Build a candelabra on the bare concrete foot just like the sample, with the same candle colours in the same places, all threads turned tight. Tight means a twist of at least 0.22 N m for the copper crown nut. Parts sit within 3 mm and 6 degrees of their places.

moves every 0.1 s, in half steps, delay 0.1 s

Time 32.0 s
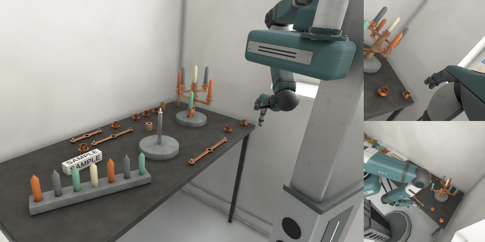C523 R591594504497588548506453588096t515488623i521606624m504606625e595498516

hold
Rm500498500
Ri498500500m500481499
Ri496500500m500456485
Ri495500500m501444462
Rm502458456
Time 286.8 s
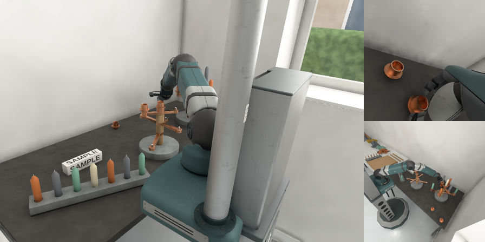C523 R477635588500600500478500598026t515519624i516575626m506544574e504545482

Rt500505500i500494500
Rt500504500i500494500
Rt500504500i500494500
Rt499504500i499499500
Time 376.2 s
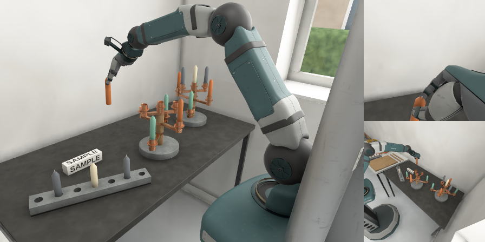C523 R434565491454588489478500598007t515531624i516561625m507545562e528504406

R588518571500518500500
R586518568500518500500
R578518559500516500500
R570514550501512499500
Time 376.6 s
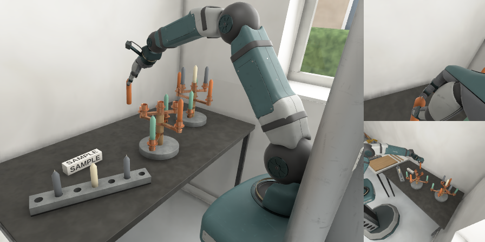C523 R451569505453588495491500600007t515531624i516561625m507545562e534503410

R556512541501510499500
R544508533500508500500
R526504520500506500500
hold
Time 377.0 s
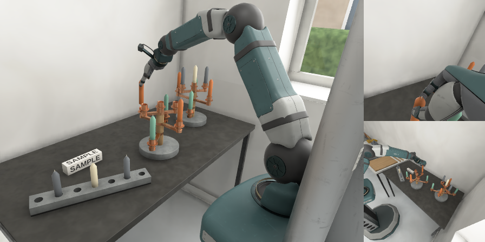C523 R462571513453588499498500600007t515531624i516561625m507545562e537503413

hold
hold
R501502499
R502506496
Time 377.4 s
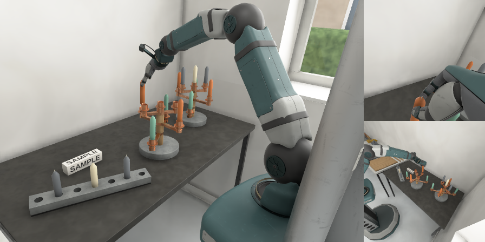C523 R462571513453588499498500600007t515531624i516561625m507545562e537503413

R500510494
R500510494
R499510496
R500510497
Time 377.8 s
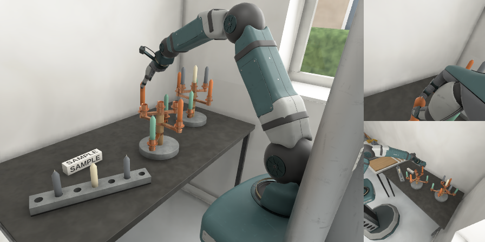C523 R463573512453588499498500600007t515531624i516561625m507545562e537503413

R500512497
R501512499
R500512500
R500512500
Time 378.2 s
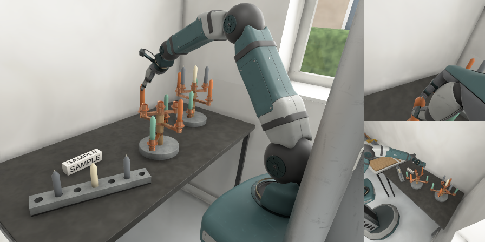C523 R463575512453588499498500600007t515531624i516561625m507545562e537503413

R499512501
R499512501
R499512501
R500512500
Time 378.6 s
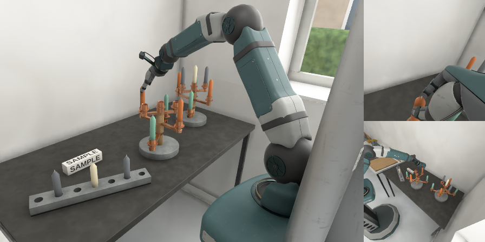C523 R462578512453588499498500600007t515531624i516561625m507545562e537504414

R500510500500500500500
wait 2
Rt501509498i501492498
R500500500t500503499i500498499
R500498500t500499500i500501500
Rt500496500i500503500
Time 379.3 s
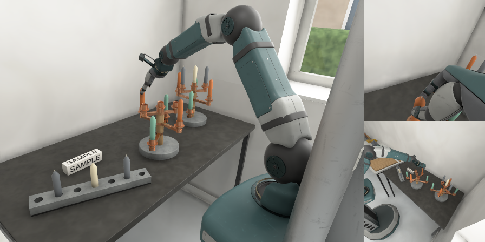C523 R462579512453588499498500600008t516530624i515563625m507545562e536504414

R500494500t500494500i500505500m500500501
R500488500t500493500i500507500m500500502
R500460500t500496500i500505500m500498507
R499434493m500498508
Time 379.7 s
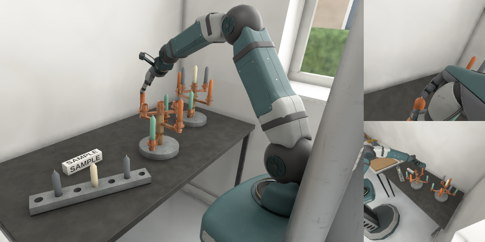C523 R462578512453588499498500600018t515524624i515569625m507545564e537504414

R501438459500496500500m500499508
R501460421500492500500m499501506
R501482394500490500500
R500494387500488500500
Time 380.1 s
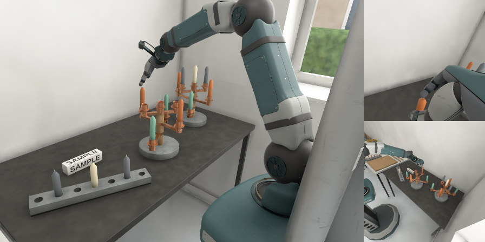C523 R462567501453588498494500600019t515523624i516570625m506543573e540498406

R499500385499486499500m500500501
R499502385499486499500t500501500
R499504385499486499500
R497510387499484499500
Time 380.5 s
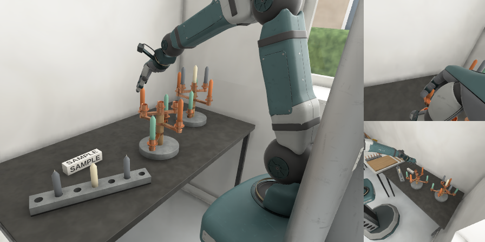C523 R463567477453588493485499599018t515524624i516570625m506544574e547491392

R497528389499484499500
R497546395499484499500
R495566408499486501500
R496580420499488501500
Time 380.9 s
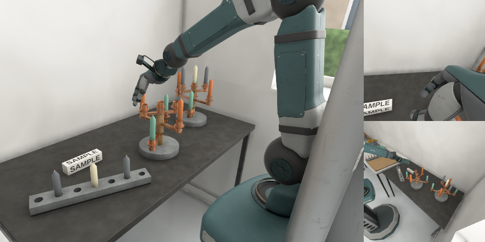C523 R463573455455588488474499597018t515524624i516570625m506544574e554487381

R497592430499488499500
R498594438499488499500
R497588443500490500500
R498578450499492501500
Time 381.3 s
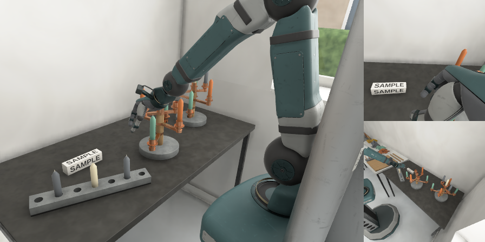C523 R463592441456588485466500594018t515524624i516570625m506544574e551488382

R499566457499492501500
R499552466500494500500
R498528480
R499510493
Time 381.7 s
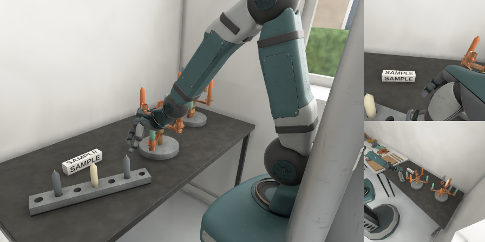C523 R463604434456588483462500593018t515524624i516570625m506544574e544490386

hold
hold
R490518495500498500500
R483536493500496500500
R486546494
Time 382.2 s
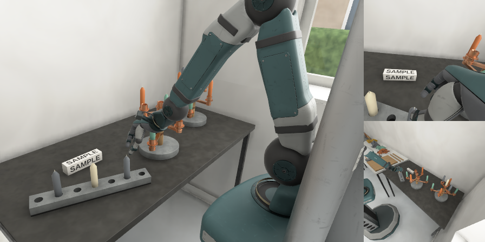C523 R462606433456588482461500592018t515524624i516570625m506544574e542491387

R495542497
R501536499
R501528501
R500516500
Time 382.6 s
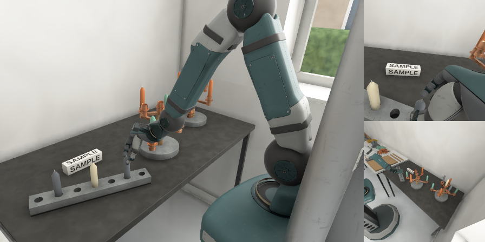C523 R460615432457588481460500592018t515524624i516570625m506544574e534495391

hold
hold
Rt500505500i500495500
hold
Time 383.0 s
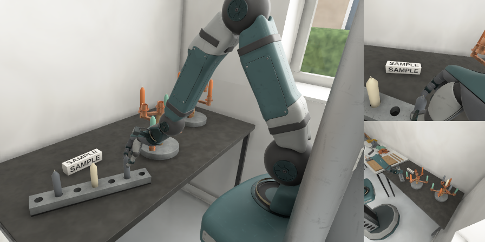C523 R460617432457588481460500592018t515524624i516570625m506544574e533496392

hold
Rt500504500i500495500
Rt500504500i500495500
Ri500495500
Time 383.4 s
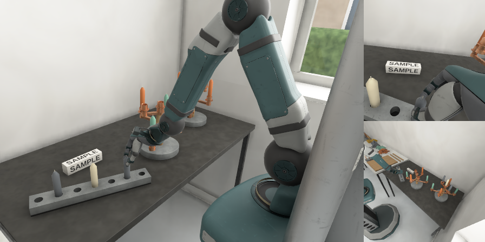C523 R460617432457588481460500592009t516530624i516564626m506544574e533496392

Rt500501499i500498499
Rt500505498i501494498m500500499
Rt500510497i501490497m500500497
Rt500512497i501489497
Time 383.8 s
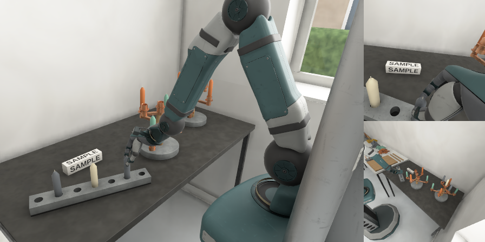C523 R460617432457588481460500592008t516530624i516562625m506544574e533496392

Rt501511497m500500497
Rt501511497m500500497
Ri502489497m500500497
Rm500500497
hold
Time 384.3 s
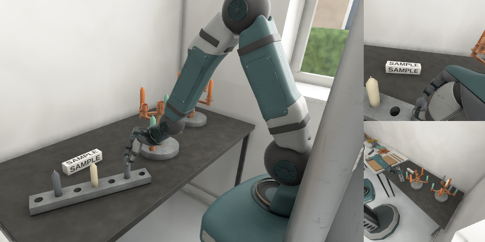C523 R460617432457588481460500592007t515531624i515562625m506544570e533496392

R501494501m500500497
R501464501
R504428504
R510404518500504500500m500500497
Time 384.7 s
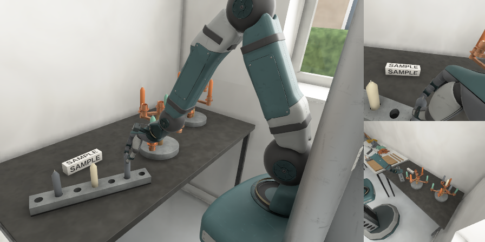C523 R460613432457588481460500592007t515531624i516562625m506544566e535494391

R517394531500508500500
R521392541499510499500
R523392544500512500500t502511497m500501498
R525394542500512500500
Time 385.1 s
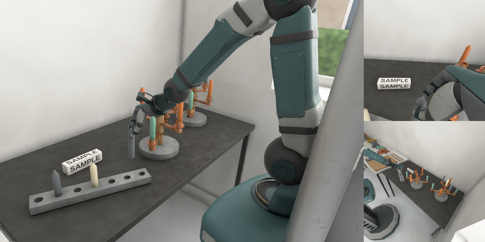C523 R464591439456588484466500594007t515531624i516562625m506544564e550488382

R523396544500512500500
R526396547500512500500
R528400552500512500500
R535412563501514499500
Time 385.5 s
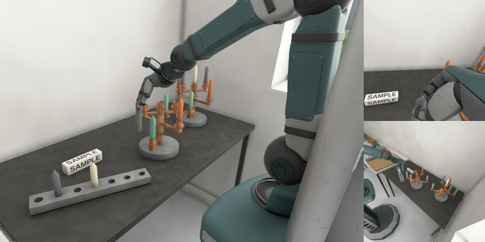C523 R469569448454588488474500597007t516531624i516561625m506545562e561486374

R541428576500518500500
R549454590500522500500
R554476599500524500500
R555494603500522500500
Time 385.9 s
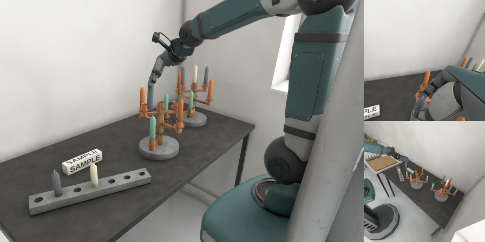C523 R478556464453588494488500599007t516531624i516561625m506545562e563486373

R557504605501522499500
R558510604501522499500
R558512601500520500500
R552514591500518500500
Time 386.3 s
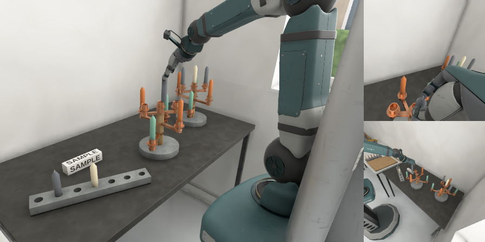C523 R489556485453588501503501600007t516531624i516561625m506545562e559487381

R545514580501514499500
R538512563503512500500
R530510548501510501500
R520506528
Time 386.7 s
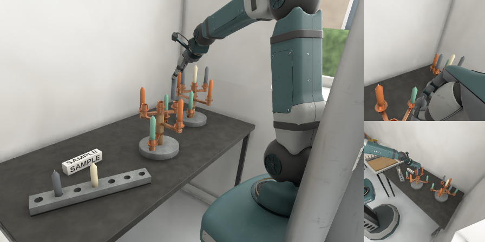C523 R497558501453588506513500599007t516531624i516561625m506545562e556489390

hold
R503498503501500499500
hold
R501500501
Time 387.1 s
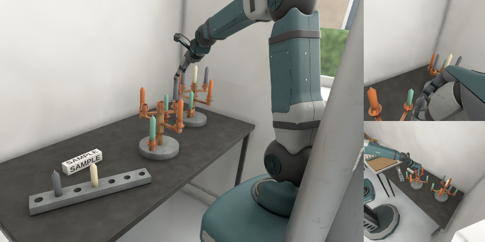C523 R498559503454588507514500599007t516531624i516561625m506545562e556489393

R503506500
R504510499
R504510499
R501510499
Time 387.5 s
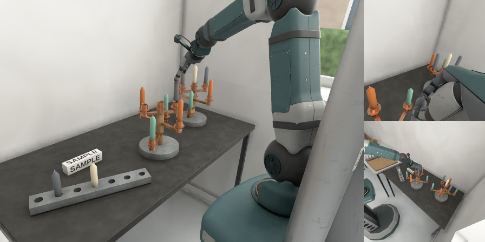C523 R499560503454588507515500599007t516531624i516561625m506545562e556490393

R501512499
R500512500
R501512501
R500512500
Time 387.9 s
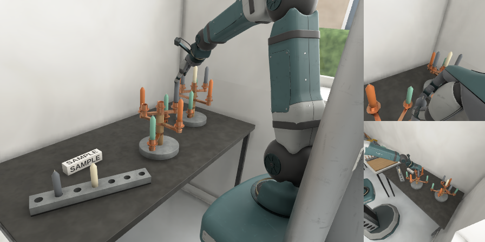C523 R499562503454588507515500599007t516531624i516561625m506545562e556490393

R500512500
R500512500
R500512500
R500512500
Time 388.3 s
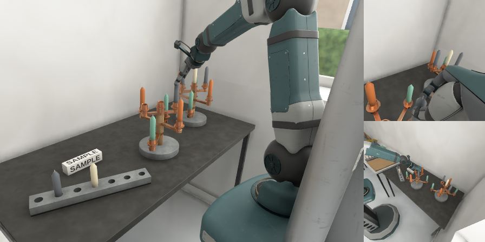C523 R499565503454588507515500599007t516531624i516561625m506545562e555490394

R500512500
R500512500
hold
hold
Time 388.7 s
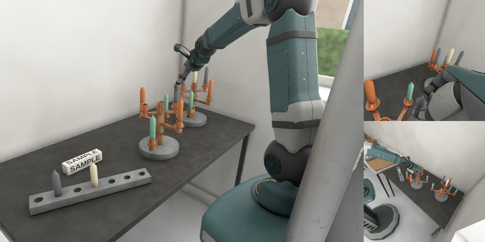C523 R499568503454588507515500599007t516531624i516561625m506545562e555490395

hold
Rt500506499i500495499
R500498500t499500500i500499500
Rt500498500i500502500
R500498500t500496500i500504500
R500494500t500493500i500508500m500500502
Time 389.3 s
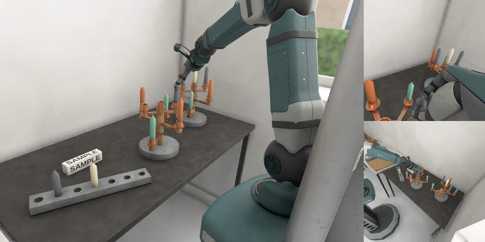C523 R499567503454588507515500599010t515529624i516563626m506545562e555490395

R500488500m500497504
R500462500t500497500i500504500m500498508
R496438496m500499509
R476440470500494500500
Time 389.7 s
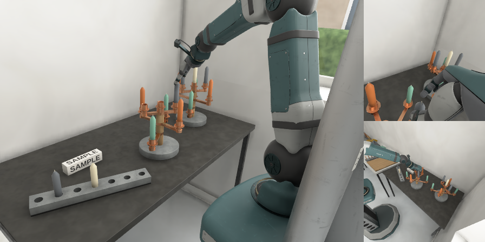C523 R499562503454588507515500599018t515524624i516570626m506543568e555490394

R452458444500488500500m500501504
R434480427500482500500
R428494423500480500500
R425498420500478500500m500500501
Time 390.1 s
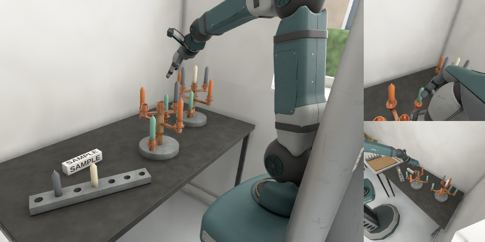C523 R489554491453588503505500600018t515524624i516570626m506543573e557488387

R422500417500478500500
R422500414499478501500
R424502415499478501500
R422500417500478500500
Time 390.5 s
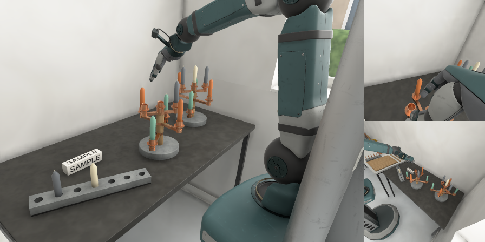C523 R474554474453588495490500599018t515524624i516570626m506543574e557487381

R421500415500476500500
R421500415499476499500
R424500415497478500500
R424502415499478501500
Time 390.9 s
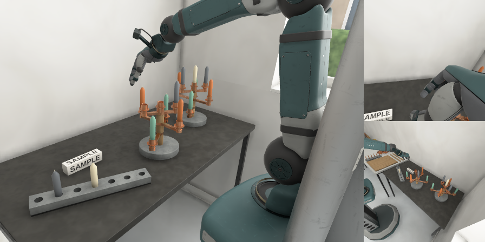C523 R459554457455589488473500596018t515524624i516570626m506543574e556487379

R424506415499478501500
R424518415500478500500
R426532418500478500500
R433550426500480500500
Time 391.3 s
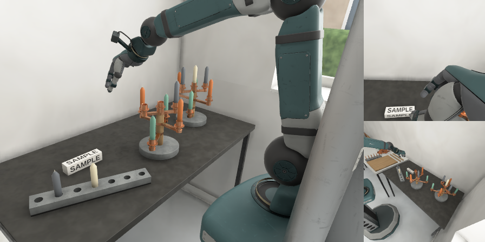C523 R443557440458589480458500591018t515524624i516570626m506543574e552487379

R438564432500484503500
R445576439499486501500
R452584444500486500500
R455588447500486500500
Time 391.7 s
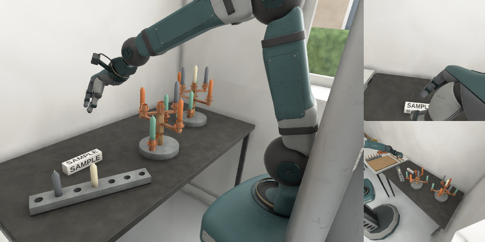C523 R431571427461588475447500585018t515524624i516570626m506543574e544489381

R456588448499488501500
R455588449499488501500
R456586451500488500500
R461578454500490500500
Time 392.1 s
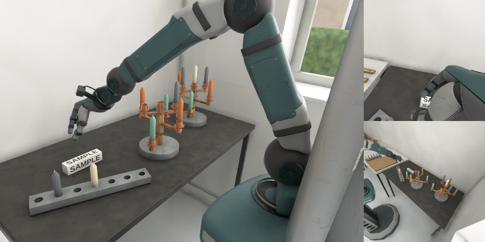C523 R422590416463589472440500580018t515524624i516570626m506543574e531494383

R465568459500492503500
R471556467500492503500
R476546473
R488526484500496500500
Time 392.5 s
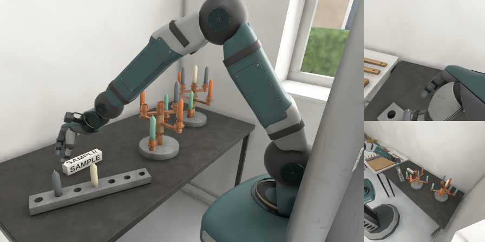C523 R415603409464588470435500576018t515524624i516570626m506543574e520501384

R496508493
hold
hold
R495518494
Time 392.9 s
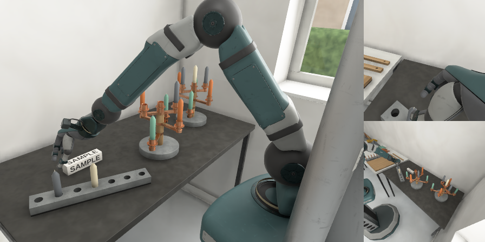C523 R414606407465588469434500575018t515524624i516570626m506543574e517502384

R489534488500498500500
R491544490
R496544496
R500536500
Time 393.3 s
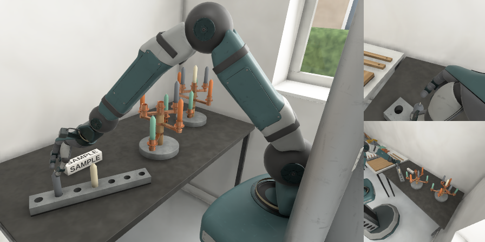C523 R412612405465588469433500574018t515524624i516570626m506543574e513505385

R501528501
R501516501
hold
hold
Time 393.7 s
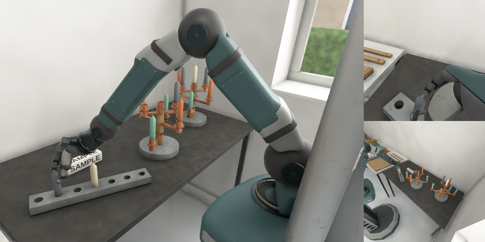C523 R413618405465588469433500574018t515524624i516570626m506543574e510508386

Rt500505500i500494499
hold
Ri500494500
Rt500504500i500496500
Rt500504500i500496500
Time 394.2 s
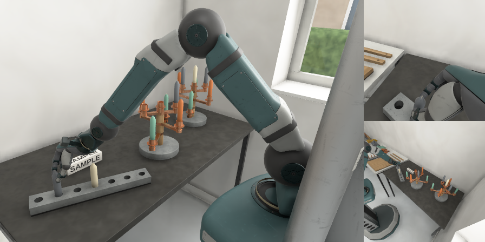C523 R413617405465588469433500574011t515528624i516565625m507543574e510508386

Ri500495500
Rt500501499i500498499
Rt500505498i501494498m500500498
Rt500510497i501490497m500500497
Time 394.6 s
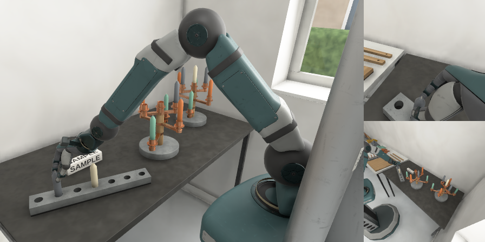C523 R413617405465588469433500574008t515530625i515563626m507543574e510508386

Rt501512497i502490497
Ri501490497m500500497
Ri501489497m500500497
Ri501489497m500500497
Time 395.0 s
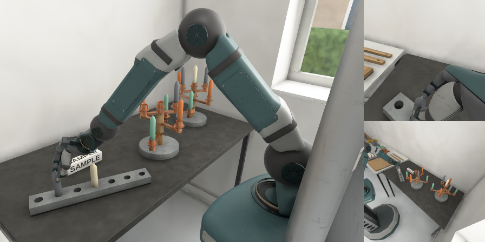C523 R413617405465588469433500574007t515531624i516562625m507544571e510508386

Rm500500497
hold
R500494500m500500497
R500464500
R503430503m500500497
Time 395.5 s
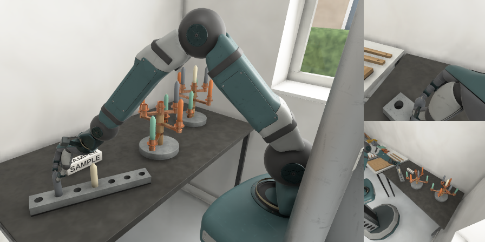C523 R412617405465588469433500574007t515531624i515561625m507544567e510508386

R513408518500504500500
R524400532500508500500
R529400541500508500500m500501498
R529398544500510500500
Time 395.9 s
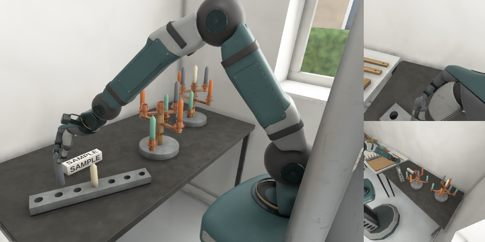C523 R414603408464588469435500576007t515531624i515561625m507544564e520500384

R527398545500510500500
R527400545500510500500
R530402545500510500500
R532402547500510497500
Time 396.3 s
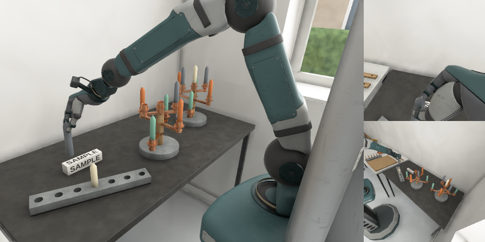C523 R420581417462588472440500580008t515531624i515561625m507545563e533493383

R533404551501510499500
R538414560500512500500
R547430570500516500500
R554446581500518500500
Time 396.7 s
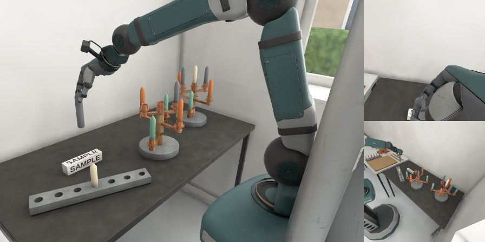C523 R428559429460588475447500585008t515531624i515561625m507545563e543490381

R559468590500520500500
R562486595500522500500
R563498597500522500500
R564504598500522500500
